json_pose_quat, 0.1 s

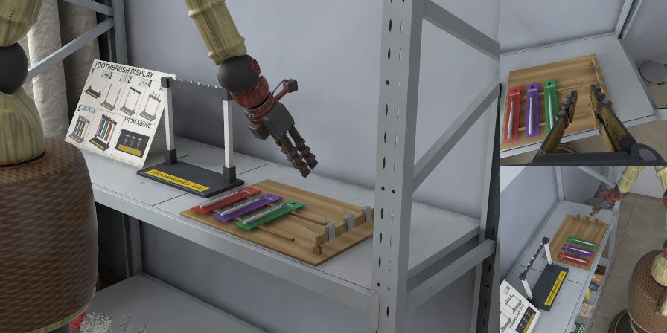R 600 -268 192, 59 3 -80, 3 -100 -1, 27. Base. Camera -355 -1475 707, 53 78 -32, 82 -57 -2
{"arm": {"position": [0.600, -0.268, 0.192], "rotation": [0.009, -0.950, -0.013, -0.313], "gripper": 0.027}, "base": [0.000, 0.000, 0.000]}

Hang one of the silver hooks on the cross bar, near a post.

{"arm": {"position": [0.596, -0.316, 0.160], "rotation": [0.022, -0.935, -0.055, -0.350]}}
